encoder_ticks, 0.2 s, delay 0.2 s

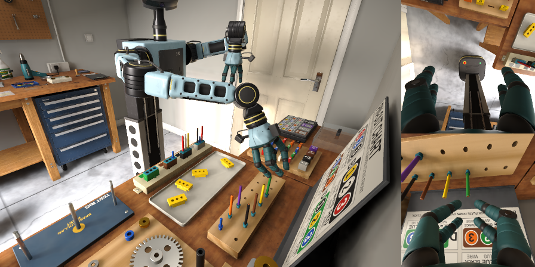R joints 89 43 -94 66 -113 58 136, 706 -340 138, 55 -14 -82, 25 97 1, 21, tips 19 -19 131, 19 19 131, -19 18 131, -19 -18 131. L joints 103 31 -81 106 -75 101 -13, 407 68 262, 0 0 -100, 0 -100 0, 112, tips 19 66 131, 19 -66 131, -19 -66 131, -19 66 131. Torso joints 748. Base. Camera 738 -850 482, -42 78 -46, 88 48 2
3056,2532,975,2794,763,2707,3592,21,19,-19,131,19,19,131,-19,18,131,-19,-18,131,3219,2399,1123,3254,1195,3202,1905,112,19,66,131,19,-66,131,-19,-66,131,-19,66,131,748,0,0,2048

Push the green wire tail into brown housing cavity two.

3042,2527,969,2789,751,2692,3602,21,19,-18,131,19,18,131,-19,19,131,-19,-18,131,3219,2399,1123,3253,1195,3202,1905,112,19,66,131,19,-66,131,-19,-66,131,-19,66,131,748,0,0,2048
